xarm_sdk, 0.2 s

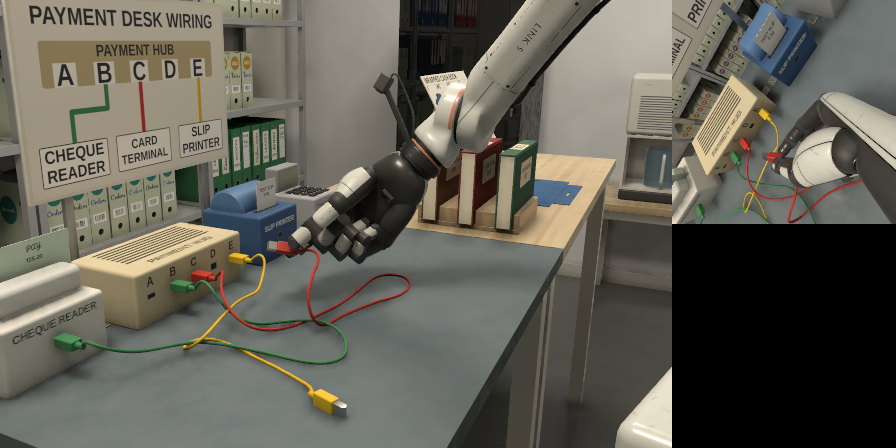R 654 114 952, 17 91 -39, 67 -39 -63, 0, tips 23 62 176, 22 89 177, 9 64 89, -14 61 79, -31 59 72. Base. Camera 21 728 1223, 65 -71 -27, -74 -68 0
arm.set_servo_cartesian([653.8, 113.9, 951.8, -121.5, -42.2, 11.9])
arm.set_gripper_position(0)
arm.move_thumb(22.8, 62.1, 175.7)
arm.move_index(21.7, 89.0, 177.4)
arm.move_middle(9.3, 63.8, 88.8)
arm.move_ring(-14.1, 60.9, 79.0)
arm.move_little(-31.0, 59.3, 72.0)
base.move(0.0, 0.0, 0.0)

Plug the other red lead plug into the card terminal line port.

arm.set_servo_cartesian([674.1, 69.6, 954.9, -115.3, -36.9, 2.0])
arm.move_thumb(24.5, 83.0, 167.4)
arm.move_index(25.3, 67.3, 169.6)
arm.move_middle(9.2, 63.5, 89.3)
arm.move_ring(-14.2, 60.7, 79.2)
arm.move_little(-30.4, 59.3, 72.0)
base.move(-0.1, 0.1, 0.0)
